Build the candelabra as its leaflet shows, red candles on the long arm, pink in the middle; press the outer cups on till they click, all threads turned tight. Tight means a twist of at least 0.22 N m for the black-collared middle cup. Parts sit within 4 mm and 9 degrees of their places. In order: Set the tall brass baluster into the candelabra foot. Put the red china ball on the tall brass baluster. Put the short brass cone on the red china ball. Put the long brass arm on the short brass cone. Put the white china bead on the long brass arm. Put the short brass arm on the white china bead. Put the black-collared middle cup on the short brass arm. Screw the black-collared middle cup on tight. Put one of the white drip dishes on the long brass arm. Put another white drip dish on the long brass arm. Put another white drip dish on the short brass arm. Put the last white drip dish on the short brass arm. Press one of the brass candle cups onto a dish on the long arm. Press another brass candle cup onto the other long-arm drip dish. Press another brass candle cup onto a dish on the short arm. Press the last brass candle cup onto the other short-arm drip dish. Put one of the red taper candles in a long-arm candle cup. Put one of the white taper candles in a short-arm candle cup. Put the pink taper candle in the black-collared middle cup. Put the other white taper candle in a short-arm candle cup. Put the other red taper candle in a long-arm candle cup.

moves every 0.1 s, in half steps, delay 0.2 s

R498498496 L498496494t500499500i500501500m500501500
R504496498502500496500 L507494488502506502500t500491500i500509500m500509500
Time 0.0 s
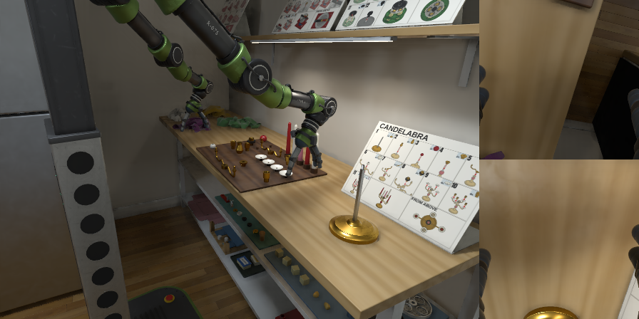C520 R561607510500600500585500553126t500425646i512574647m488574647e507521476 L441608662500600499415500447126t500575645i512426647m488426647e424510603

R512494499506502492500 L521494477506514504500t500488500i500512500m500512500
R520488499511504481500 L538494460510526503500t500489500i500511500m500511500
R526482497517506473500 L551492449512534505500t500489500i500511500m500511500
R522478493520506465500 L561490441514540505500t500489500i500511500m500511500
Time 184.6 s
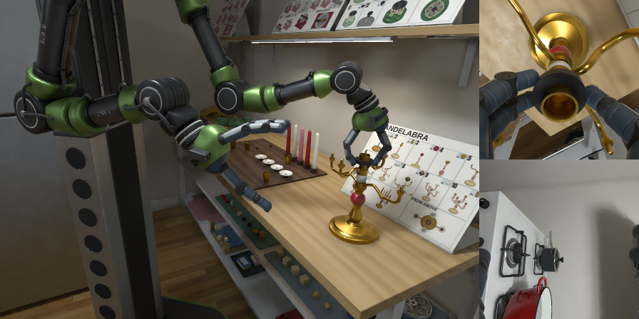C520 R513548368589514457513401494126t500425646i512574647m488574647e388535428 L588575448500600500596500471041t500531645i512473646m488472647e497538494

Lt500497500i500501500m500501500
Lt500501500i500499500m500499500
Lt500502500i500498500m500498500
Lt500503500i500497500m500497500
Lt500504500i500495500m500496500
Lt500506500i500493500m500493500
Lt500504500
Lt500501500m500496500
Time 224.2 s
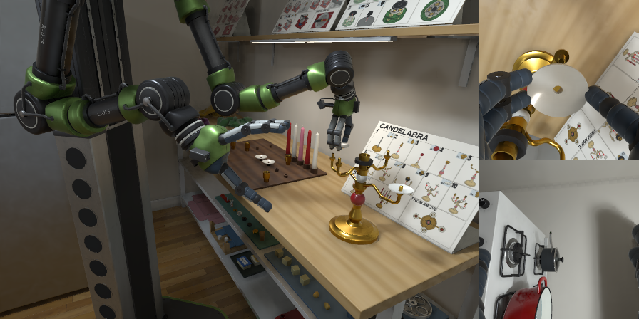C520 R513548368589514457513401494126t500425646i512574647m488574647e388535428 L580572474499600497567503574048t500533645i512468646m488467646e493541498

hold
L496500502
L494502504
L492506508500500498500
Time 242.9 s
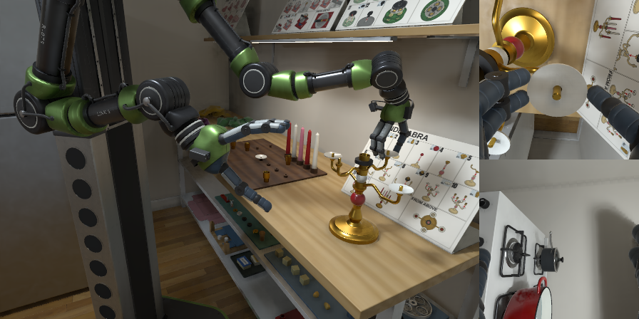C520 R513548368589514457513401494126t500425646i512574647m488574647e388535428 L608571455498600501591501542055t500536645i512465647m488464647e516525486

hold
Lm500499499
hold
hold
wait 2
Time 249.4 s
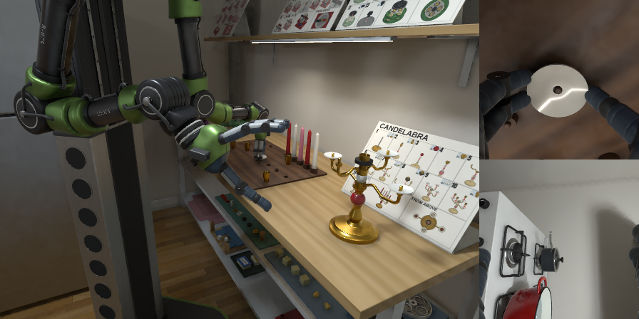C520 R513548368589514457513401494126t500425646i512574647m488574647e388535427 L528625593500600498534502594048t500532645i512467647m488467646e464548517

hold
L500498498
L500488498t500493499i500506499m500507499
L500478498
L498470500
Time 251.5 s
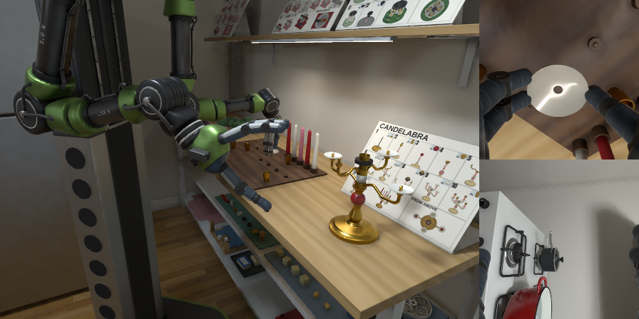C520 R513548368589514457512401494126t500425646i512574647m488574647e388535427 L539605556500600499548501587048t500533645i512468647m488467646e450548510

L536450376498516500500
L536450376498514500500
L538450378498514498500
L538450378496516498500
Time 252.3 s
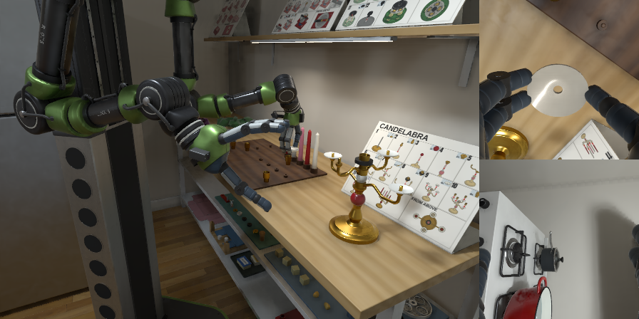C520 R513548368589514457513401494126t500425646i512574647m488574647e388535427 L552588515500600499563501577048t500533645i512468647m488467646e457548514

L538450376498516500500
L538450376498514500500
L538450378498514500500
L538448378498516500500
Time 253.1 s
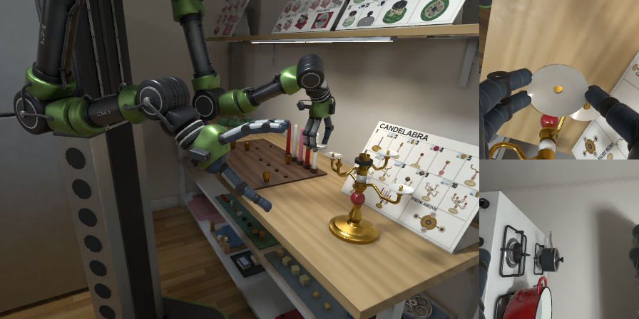C520 R513548368589514457513401494126t500425646i512574647m488574647e388535427 L565572473500600498576501565048t500533645i512468647m488467646e481545502

L536450380498516498500
L534454382498516498500
L530462390498514500500
L522490419498510500500
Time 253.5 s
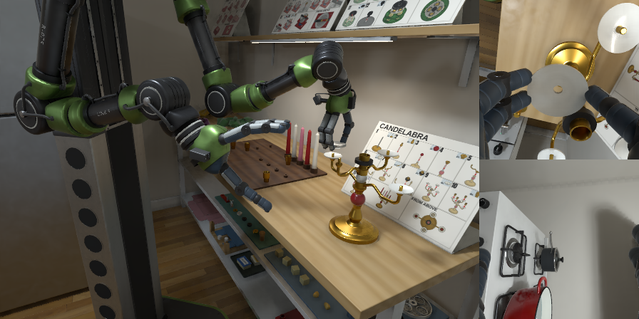C520 R513548368589514457513401494126t500425646i512574647m488574647e388535427 L572563452500600498582501557048t500533645i512468647m488467646e492539490

L513518451
L505526480
hold
hold
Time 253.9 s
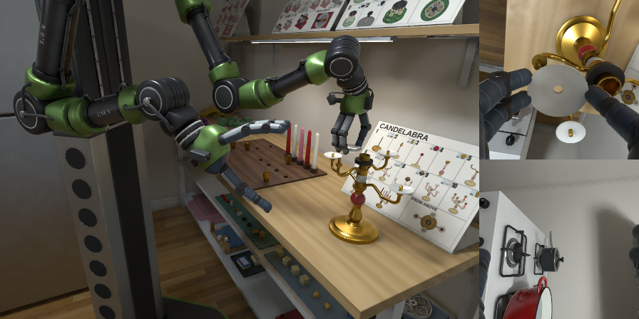C520 R513548368589514457513401494126t500425646i512574647m488574647e388535428 L575564440500600498584501554048t500533645i512468647m488467646e496536484

hold
hold
hold
hold
hold
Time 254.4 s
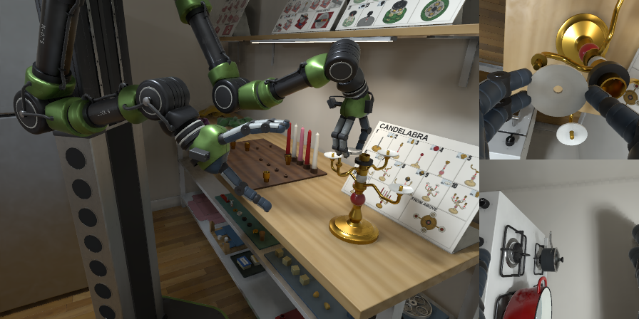C520 R513548368589514457513401494126t500425646i512574647m488574647e388535428 L575565440500600497584502554048t500533645i512468647m488467646e496536484

L496498504
hold
hold
hold
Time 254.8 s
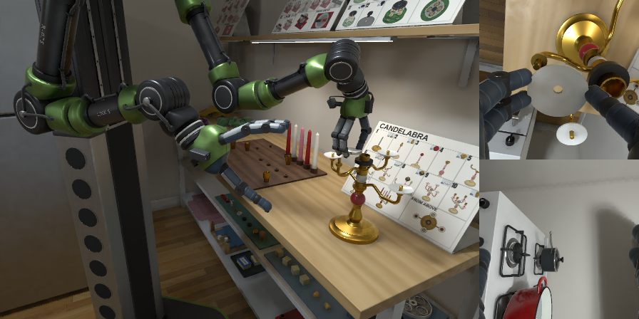C520 R513548368589514457513401494126t500425646i512574647m488574647e388535428 L575565440500600497584501554048t500533645i512468647m488467646e496536484

hold
L496498502
L492500502
L486500503
L484502501
L484500501
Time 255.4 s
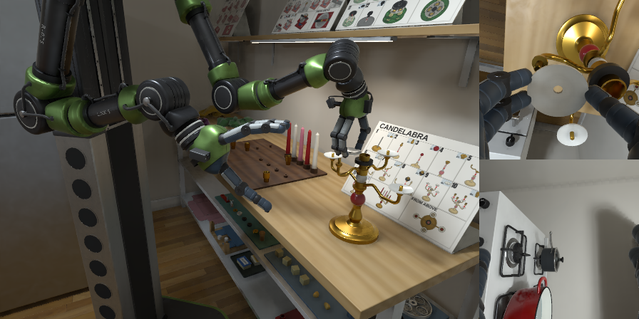C520 R513548368589514457513401494126t500425646i512574647m488574647e388535428 L574565441500600497584502554048t500533645i512468647m488467646e495536485

L484500501
L484502501
L484502501
L484502501
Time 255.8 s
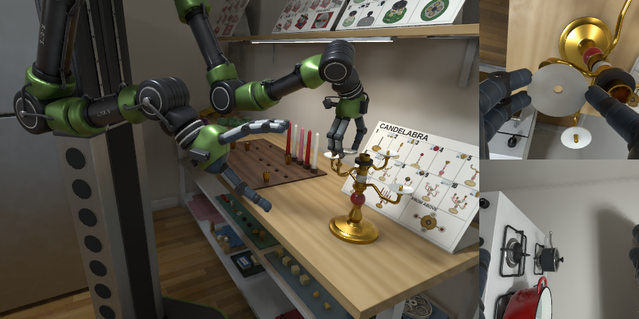C520 R513548368589514457513401494126t500425646i512574647m488574647e388535428 L572565441500600497584501554048t500533645i512468647m488467646e494537485

L484502501
L484504503
L486506503
L490508503
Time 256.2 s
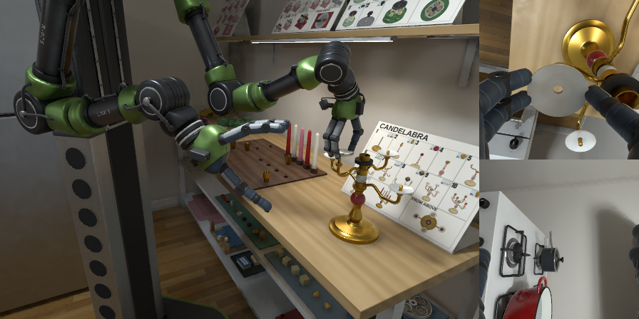C520 R513548368589514457513401494126t500425646i512574647m488574647e388535428 L569566440500600497584501554048t500533645i512468647m488467646e492538486

L494510500
L496514500
L496514502
L498514502
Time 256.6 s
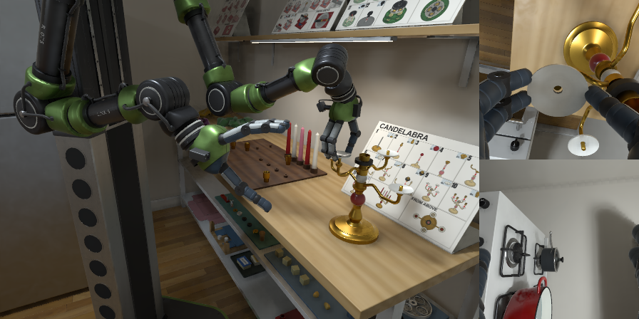C520 R513548368589514457513401494126t500425646i512574647m488574647e388535428 L568568440500600497584501554048t500533645i512468647m488467646e491539487

L498512502
L498514502
L498510502
L498506502
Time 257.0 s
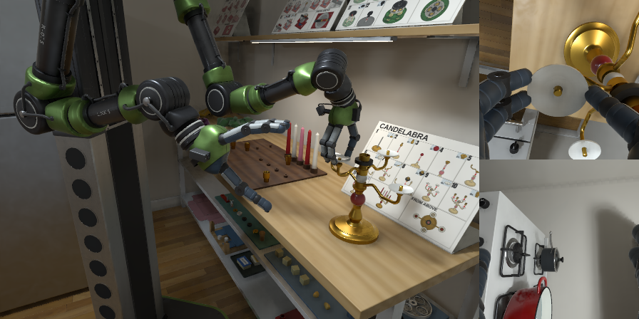C520 R513548368589514457513401494126t500425646i512574647m488574647e388535428 L568570441500600497584502554048t500533645i512468647m488467646e491539487

L498502502498500498500
hold
hold
L498498500500500500500
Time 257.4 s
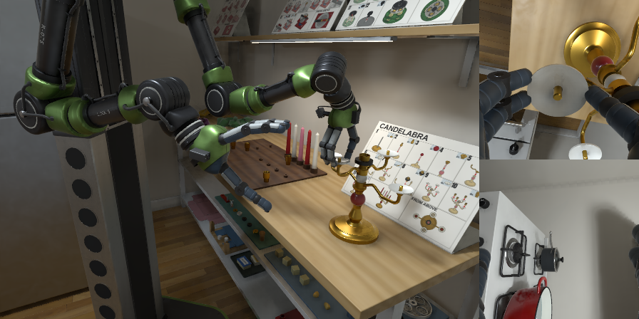C520 R513548368589514457513401494126t500425646i512574647m488574647e388535428 L568572441501600496584501554048t500533645i512468647m488467646e490540488

hold
hold
Lt500495499i500504500m500505499
Lt500499500i500501500m500501500
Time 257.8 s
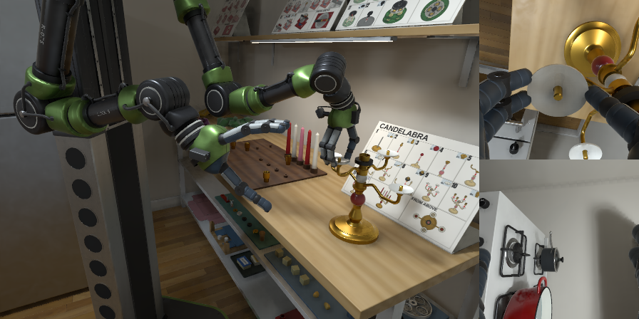C520 R513548368589514457513401494126t500425646i512574647m488574647e388535428 L568571440501600496584501554048t500533645i512468647m488467646e490539488

Lt500501500i500499500m500499500
Lt500502500i500498500m500498500
Lt500503500i500496500m500496500
Lt500505500i500495500m500495500
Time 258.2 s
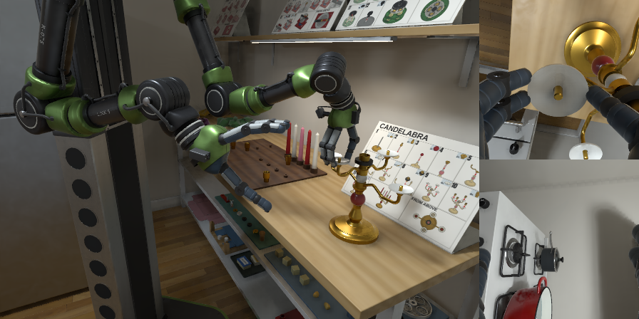C520 R513548368589514457513401494126t500425646i512574647m488574647e388535428 L568571440501600496584501554051t500534646i512466647m488466647e490539488

Lt500506500i500495500m500495500
Li500496500
hold
hold
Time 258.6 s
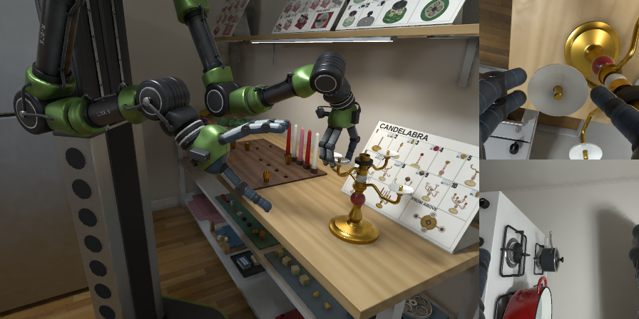C520 R513548368589514457513401494126t500425646i512574647m488574647e388535428 L568571440501600496584501554062t500540645i512461647m488461647e490539488

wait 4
L498494502
L498476502
L498456506
L493434516500494500500
L484432535500486500500t500495500i500505500m500505500
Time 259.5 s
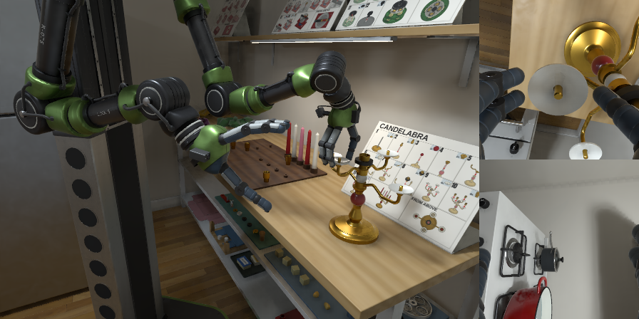C520 R513548368589514457513401494126t500425646i512574647m488574647e388535428 L568570440501600496584501554063t500541645i512460647m488460647e491539487

L471470564500474500500t500496500i500503500m500503500
L461518590502464500500t500496500i500503500m500503500
L454552607502458502500t500497500i500504500m500504500
L450562611502456502500t500495500i500505500m500505500
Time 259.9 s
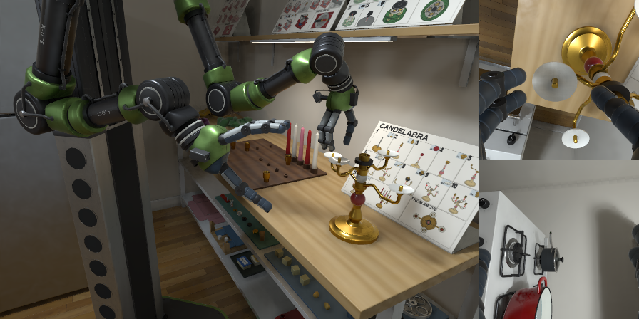C520 R513548368589514457513401494126t500425646i512574647m488574647e388535428 L565561447501600496579501561057t500537645i512463647m488463647e488541490

L450566611502454502500t500495500i500505500m500505500
L452566611502454500500t500495500i500505500m500505500
L452566609502456500500t500498500i500502500m500502500
L452566609502456502500t500494499i500505499m500504499
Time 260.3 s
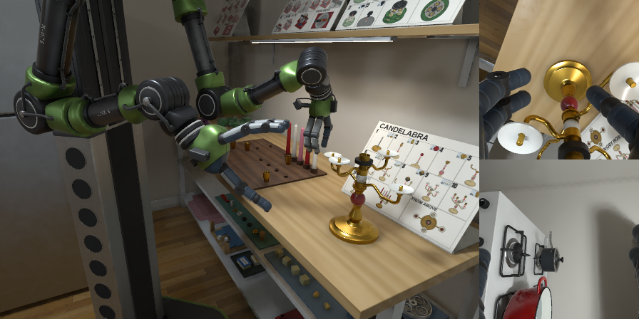C520 R513548368589514457513401494126t500425646i512574647m488574647e388535428 L557572466501600497560501580048t500533646i512467647m488467647e478546501

L450566609502456502500t500498500i500502500m500501500
L450566611502454502500t500495499i500504499m500504499
L450566611502454500500t500502500i500500501m500501500
L452566609502454500500i500499500
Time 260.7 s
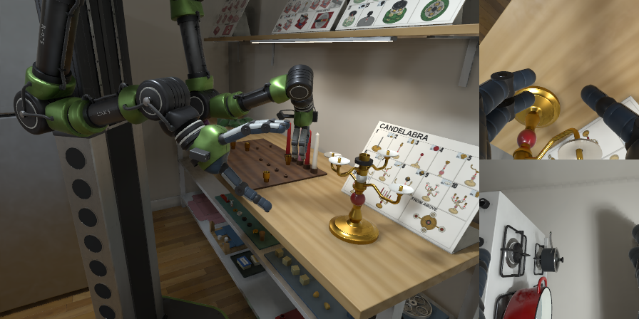C520 R513548368589514457513401494126t500425646i512574647m488574647e388535427 L549584484501600498537501593041t500529645i512471647m488470646e467548510

L452566609502456502500i500499500
L452566609502456502500
L452566609502456502500
L452566609502456500500
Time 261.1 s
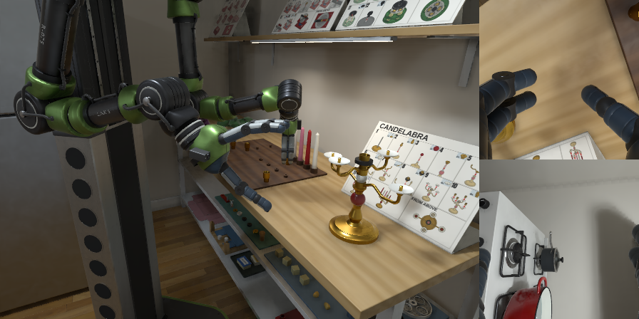C520 R513548368589514457513401494126t500425646i512574647m488574647e388535427 L541595503501600499511501599042t500530645i512471647m488471646e457548515

L451564605502456500500
L455560598502458500500
L462550582502466502500
L471536562502474502500
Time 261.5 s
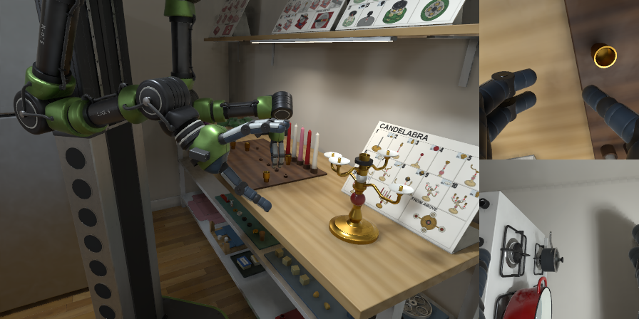C520 R513548368589514457513401494126t500425646i512574647m488574647e388535427 L533606522501600499485501599042t500530645i512471646m488471646e449548515

L482520537
hold
hold
L500500500
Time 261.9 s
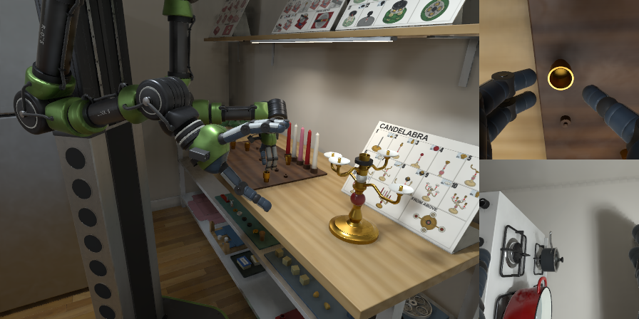C520 R513548368589514457513401494126t500425646i512574647m488574647e388535427 L529612532500600500471500596042t500530645i512471646m488471646e448547513

hold
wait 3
L500500498
hold
hold
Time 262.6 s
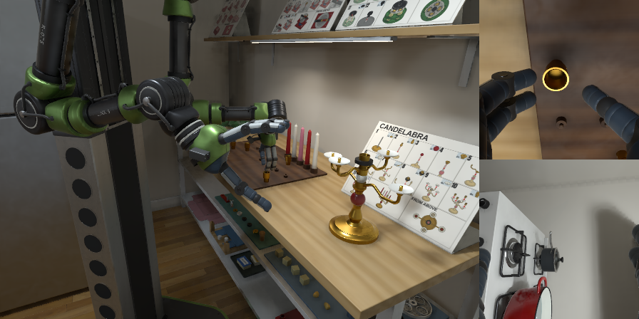C520 R513548368589514457513401494126t500425646i512574647m488574647e388535427 L529613532500600500471500596042t500530645i512471646m488471646e448547513

hold
L500510498500498498500
L498522498
L498532496
L498538498498500500500t500497500i500504500m500503500
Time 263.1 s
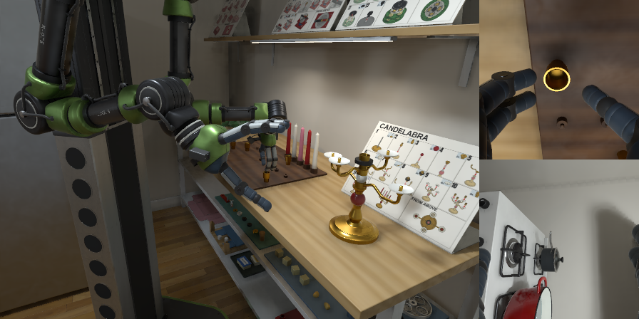C520 R513548368589514457513401494126t500425646i512574647m488574647e388535427 L529614532500600500470500595042t500530645i512471646m488471646e448547513

L500536498t500489500i500512500m500511500
L498532500
L498522500t500489500i500511500m500511500
Lt500497499i500502499m500502499
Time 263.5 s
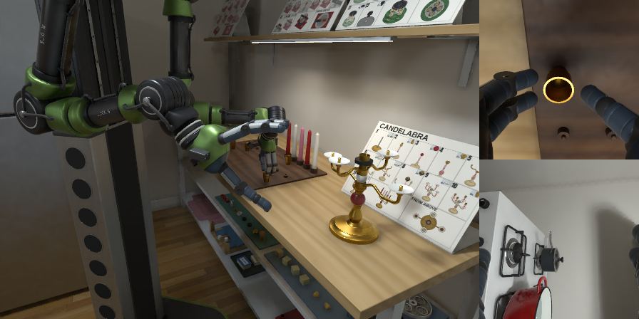C520 R513548368589514457513401494126t500425646i512574647m488574647e388535427 L529620531500600500470500595031t500525645i512477647m488477646e449548513

Lt500491496i500506497m500506497
Lt500482492i500512495m500512495
Lt500478490i500516494m500516494
Lt500480491i500516494m500516494
